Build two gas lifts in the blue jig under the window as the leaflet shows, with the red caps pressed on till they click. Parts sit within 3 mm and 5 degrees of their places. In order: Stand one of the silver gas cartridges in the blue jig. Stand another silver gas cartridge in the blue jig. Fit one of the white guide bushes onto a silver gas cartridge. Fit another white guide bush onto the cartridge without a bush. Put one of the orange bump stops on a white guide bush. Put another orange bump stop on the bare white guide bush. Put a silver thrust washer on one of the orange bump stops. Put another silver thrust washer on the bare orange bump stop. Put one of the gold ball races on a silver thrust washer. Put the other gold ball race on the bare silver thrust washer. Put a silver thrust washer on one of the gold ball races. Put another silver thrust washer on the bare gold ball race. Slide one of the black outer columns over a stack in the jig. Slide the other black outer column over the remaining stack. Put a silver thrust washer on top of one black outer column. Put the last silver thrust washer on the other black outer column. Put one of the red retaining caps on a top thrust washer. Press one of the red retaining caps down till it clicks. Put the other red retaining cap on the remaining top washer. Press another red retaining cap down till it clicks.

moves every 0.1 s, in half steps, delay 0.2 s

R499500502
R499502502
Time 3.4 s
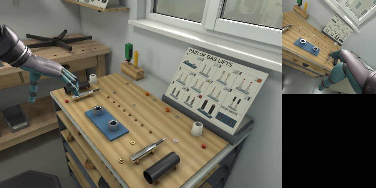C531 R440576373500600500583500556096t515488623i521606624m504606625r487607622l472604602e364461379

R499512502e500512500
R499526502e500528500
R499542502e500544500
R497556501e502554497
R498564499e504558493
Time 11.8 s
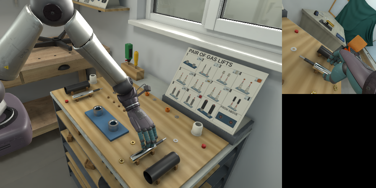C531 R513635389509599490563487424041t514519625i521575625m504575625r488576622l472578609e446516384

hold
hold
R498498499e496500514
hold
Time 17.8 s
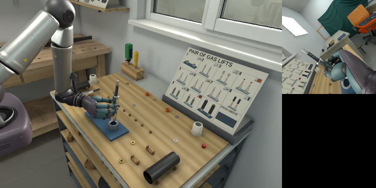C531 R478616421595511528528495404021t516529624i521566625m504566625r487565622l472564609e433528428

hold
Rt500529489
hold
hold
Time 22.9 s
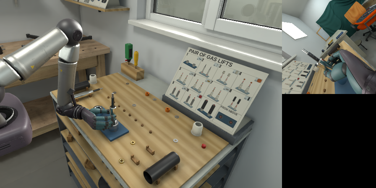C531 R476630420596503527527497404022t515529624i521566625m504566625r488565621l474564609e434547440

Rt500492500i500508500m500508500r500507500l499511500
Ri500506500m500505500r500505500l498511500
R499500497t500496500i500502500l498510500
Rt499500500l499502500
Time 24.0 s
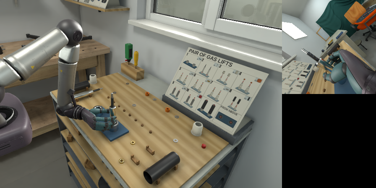C531 R476630420596503527527497404037t515521625i521573625m504573625r488573622l473576609e434548440

R434472508490494520500t500499500i500501500m500501500r500501500
R428474528485492531500t500498500i500503500m500502500r500503500l500502500
R431480546481490538500r500502500
R439486563480490542500
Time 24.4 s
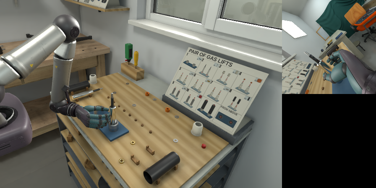C531 R468627421596509528528496404038t515520625i521573625m504574625r488574622l473576609e431544440

R450488575479490544500
R458492585478488545500
R463492588477488544500
R465494589477488544500
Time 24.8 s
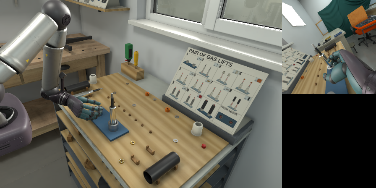C531 R458626431589534530535493406041t515519625i521576625m504575625r488576622l473578609e426531436

R465496589477488544500
R463498588477488547500
R463500588477488547500
R461500587477488547500e511488479
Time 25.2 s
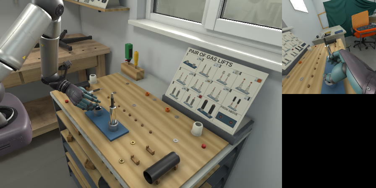C531 R452626445576558529542490410041t515519625i521576625m504575625r488576622l473578609e423522430

R460502586478488545500
R460504586478488545500
R458504585478488545500
R458506585478488545500
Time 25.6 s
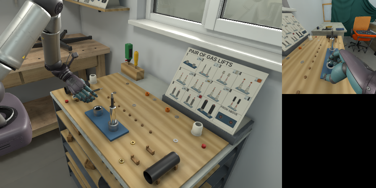C531 R445627459557578525550491414042t515519625i521576625m504575625r488576622l473578609e424519426

R456506584478488545500
R456510584478488545500
R456512584478488545500
R456514581478490545500
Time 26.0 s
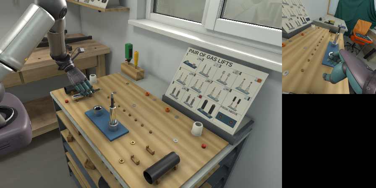C531 R438629473534592517557494418042t515519625i521576625m504575625r488576622l473578609e426522428

R458518578478490545500
R464522565481490538500
R473526547487492527500
R484524525492496516500
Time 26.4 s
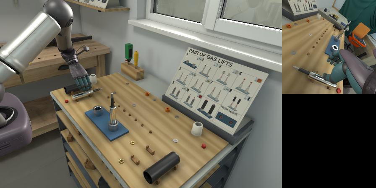C531 R429632487507600505563499422042t515519625i521576625m504575625r488576622l473578609e429533435

hold
hold
R498500499
hold
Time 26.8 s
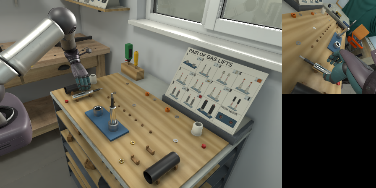C531 R427636490500600501564501423042t515519625i521576625m504575625r488576622l473578609e430537438

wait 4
R499514497502498501500
R501530498
R501548498
R501554498500498500500
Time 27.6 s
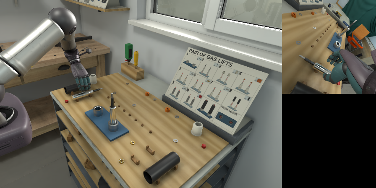C531 R427636490500600501564501423042t515519625i521576625m504575625r488576622l473578609e430538438

R499548497
R499536497
R499522497
hold
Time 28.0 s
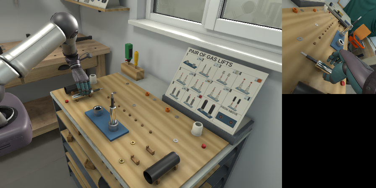C531 R427644491500600501565501424042t515519625i521576625m504575625r488576622l473578609e430542440

hold
Rt500506500i500495500m500495500r500495500l499495500
hold
Rt500506500i500495500m500495500r500495500l500495500
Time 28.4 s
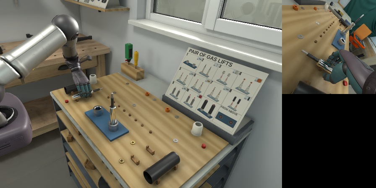C531 R427647491500600501565501424042t515519625i521576625m504575625r488576622l473578609e430544441

Rt500505500i500495500m500495500r500495500l500495500
Rt500505500i500496500m500495500r500495500l500495500
Rt500505500i500495500m500495500r500495500l500495500
Rt500500499i500495500m501500500r500499500l500495500
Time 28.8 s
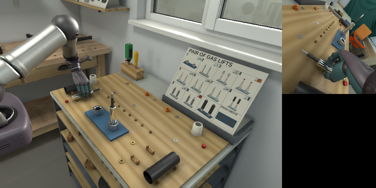C531 R427647491500600501565501424028t515526625i521569625m504569625r488569622l473571609e430544441

Rt501506498i500498499m501498499r500499500l500495500
Rt502518495i499493498m500495498r500497499
Rt503529490i499487496m500492497r500496499
Rt503531488i499485495m500491497r500495498
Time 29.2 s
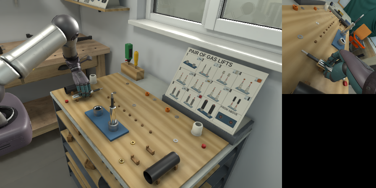C531 R427647490500600501565501424025t515527624i521566626m504567626r487567622l472565609e430544441

Ri499484494m501490496
Rr501494498
Ri500484495r501495499
hold
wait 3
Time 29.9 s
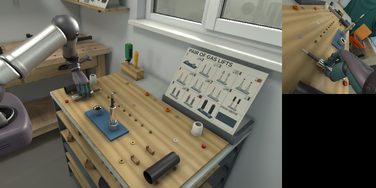C531 R427647491500600501565501424021t515530624i522567625m505567625r488567622l472563609e430544441

R501496498
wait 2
R501484498
R499474497
R502456494503502495500
R501446487506502490500
R503446469514504478500
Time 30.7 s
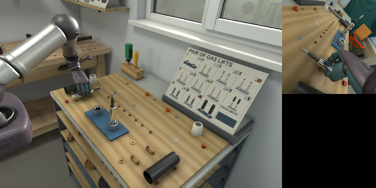C531 R427645491500600501565501424021t516530624i522567625m505567625r488567622l472563609e430543441

R504450453519504470500
R504458438525506461500t501528489m500490497r500494498
R504462434527506458500
R504464434527506458500
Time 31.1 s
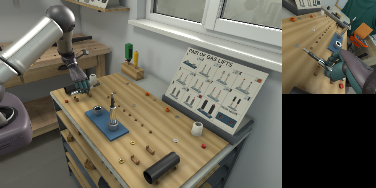C531 R428637485515598510563499423021t516530624i522567625m504566625r488566622l472563609e428532436

R505462437527506458500
R507462436527506458500
R509462437528506456500
R514462438526508455500
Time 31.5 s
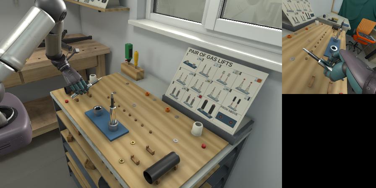C531 R430632477535591522561496421021t516530624i522567625m504566625r487566622l472563609e424525433

R519462441526508455500
R522464443527508458500
R524466444527506458500
R528470444528506456500
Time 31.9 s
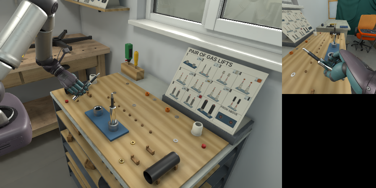C531 R433626468556576533556494418021t516530624i522567625m504566625r487566622l472563609e417520431

R533472445528506456500t500528489e484510518
R536474447528506456500e491518522
R539478449528506456500e493526526
R544482450528508456500
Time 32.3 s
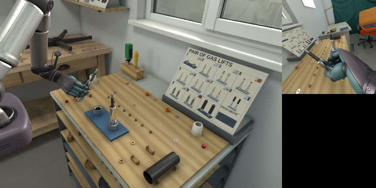C531 R438620460573555541552493415021t516530624i522567625m504566625r487566622l472563609e413519433

R545486451528508456500
R549492453528506456500
R549498456527506458500e494556546
R542508463522506465500e487558546
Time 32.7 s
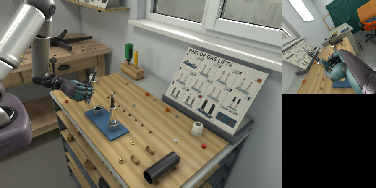C531 R446617453585529544547494412021t516530624i522567625m504566625r487566622l472563609e412523437

R533514474518504471500e481554545
R520514484e485540531
R510508492506502490500
hold
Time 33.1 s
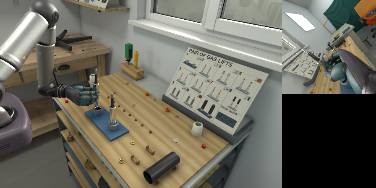C531 R453617448590507544544496410021t516530624i522567625m504566625r487566622l472563609e411532444

hold
hold
hold
Rt499528489r501495498
hold
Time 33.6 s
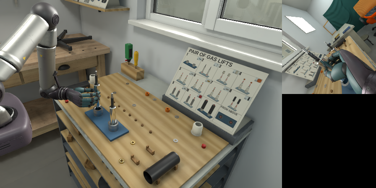C531 R454618447590503543544496410021t516530624i522567625m504566625r487566622l472563609e410535447

hold
hold
hold
R499498494
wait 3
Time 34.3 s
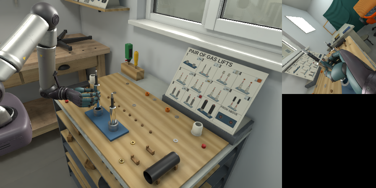C531 R453618447590503543543496410021t515530624i521566625m504566625r488566621l472563609e410535447

hold
R499500497
R499504497501500498500e486508508
R499508497e475512513
R499512497502500497500e472516518
R499512497502500497500e478518517
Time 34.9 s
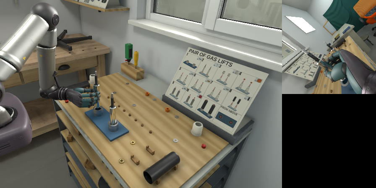C531 R453618447590503543543496410021t515530624i521566625m504566625r488566621l472563609e410535447

R499512497
R499512497
R499512497
R499512497
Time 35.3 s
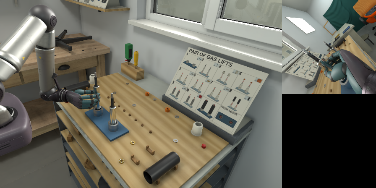C531 R453621447590501543543496410021t515530624i521566625m504566625r488566621l472563609e406538450

R499512497
R499512497
R499512497
R499512497t501528489m500490496
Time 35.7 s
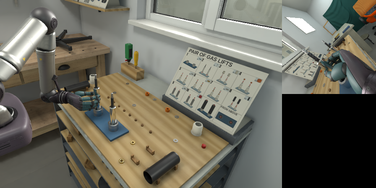C531 R453623447590501543544496410021t515530624i521566625m504566625r488566621l472563609e406540451

R499512497
R499514497
R499514497
R499512497
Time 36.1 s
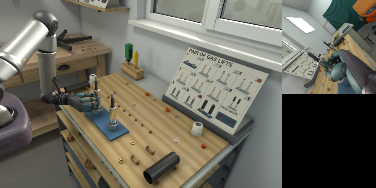C531 R453625447590501543543497410021t515530624i521566625m504566625r488566621l472563609e406542452

R499512497
R500512496
R500512496
R499512497
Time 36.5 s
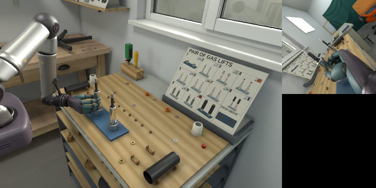C531 R453627447590501543543497410021t515530624i521566625m504566625r488566621l472563609e406545453

R499512497
R499510497
hold
hold
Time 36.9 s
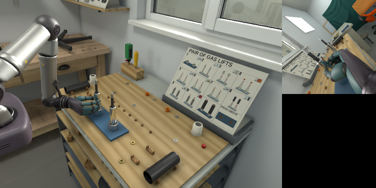C531 R453630447590501543543497410021t515530624i521566625m504566625r488566621l473563609e406547454

hold
R499498497500500500500
Rr501496499l497500500
hold
hold
R499498497
hold
hold
hold
Rl496500500
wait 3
Rt500523492i499487496m500492497r500497499l498500500
R499502497t500509498i500495499m500497499r500499500l499500500
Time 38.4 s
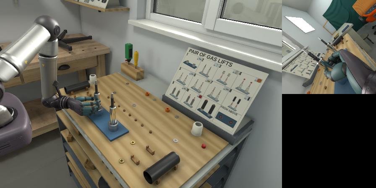C531 R453630447590501544544496410022t515530624i521566625m503566625r488566621l474563609e406548454

Rt500499500i500501500m500501500r500501500l500501500
Rt500497500i500503500m500503500r500503500l499503500
R499502497t500496500i500505500m500505500r500505500l500503500
Rt499492500i500508500m500507500r500506500l498512500
Rt500494500i500504500m501504500l498512500
Ri500501500l497511500
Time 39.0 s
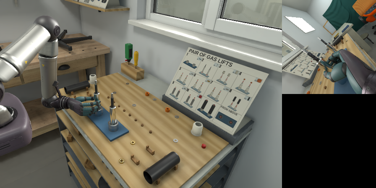C531 R453630447590501544544496410028t515526624i521569625m503569625r488569621l475566609e406548454

Rt500499500l499502500
Rr499500500
Rl500497500
hold
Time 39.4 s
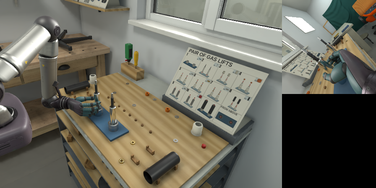C531 R453630447590501543543496410038t515520624i521573625m504573625r487573621l472576609e406548454

R499496497
R485484490
R467466481
R451452473e453454492
R446446470e440446490
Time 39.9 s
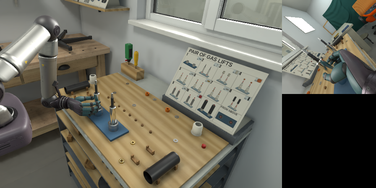C531 R452629447590501544544496410038t515520625i521573625m504573625r487573621l472575609e406548454

R458456476e449458491
hold
hold
hold
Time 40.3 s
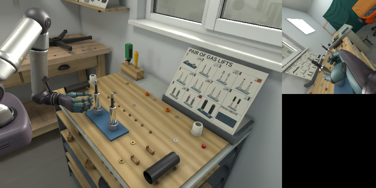C531 R444622443590501544544496410038t515520625i521573625m504573625r487573621l472575609e399540453

hold
Ri500501501
Rt500494501i500508502m500504501r500496499l500499500
Rt500482502i501520502m500515502r501479488l502487497
Rt500473500i502524500m501525501r502467467l506468483
Rt500475497i502520497m502527499r502475456l506467465
